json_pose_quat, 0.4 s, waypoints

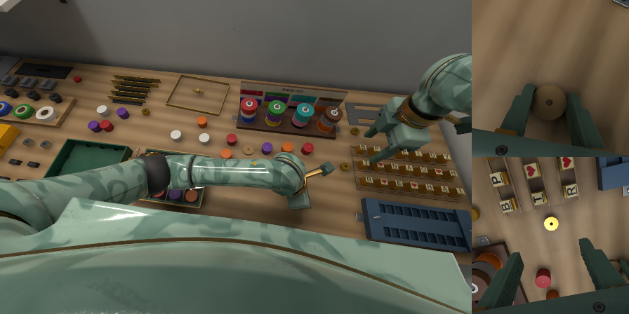R 405 -312 143, -1 1 -100, -100 -1 1, 65. L 290 -174 16, 8 -49 -87, -98 -18 1, 37. Base. Camera 121 8 568, 43 6 -90, 14 -99 0
{"right": {"position": [0.405, -0.312, 0.143], "rotation": [0.001, 0.710, -0.704, -0.006], "gripper": 0.065}, "left": {"position": [0.290, -0.174, 0.016], "rotation": [0.167, 0.742, -0.619, 0.195], "gripper": 0.037}, "base": [0.000, 0.000, 0.000]}

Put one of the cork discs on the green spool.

{"left": {"position": [0.300, -0.169, 0.048], "rotation": [0.164, 0.753, -0.606, 0.198], "gripper": 0.031}, "base": [0.000, 0.000, 0.001]}
